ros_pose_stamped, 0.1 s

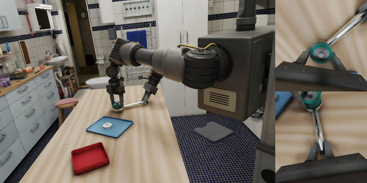R 611 40 18, 22 48 -85, 91 -41 0, 21. L 678 190 40, 1 1 -100, -99 -17 -1, 67. Base. Camera -274 780 506, 74 -58 -34, -65 -76 -10
right_pose: {position: {x: 0.6110, y: 0.0397, z: 0.0183}, orientation: {x: -0.806, y: -0.524, z: -0.232, w: 0.148}}
right_gripper: {position: 0.0214}
left_pose: {position: {x: 0.6779, y: 0.1904, z: 0.0398}, orientation: {x: -0.765, y: 0.644, z: 0.001, w: 0.009}}
left_gripper: {position: 0.0665}
base: {forward: 0.0000, left: 0.0000, turn_left: 0.000}

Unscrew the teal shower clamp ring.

right_pose: {position: {x: 0.6110, y: 0.0397, z: 0.0184}, orientation: {x: -0.806, y: -0.523, z: -0.232, w: 0.149}}
right_gripper: {position: 0.0155}
left_pose: {position: {x: 0.6777, y: 0.1907, z: 0.0395}, orientation: {x: -0.899, y: 0.437, z: -0.001, w: 0.008}}
left_gripper: {position: 0.0567}
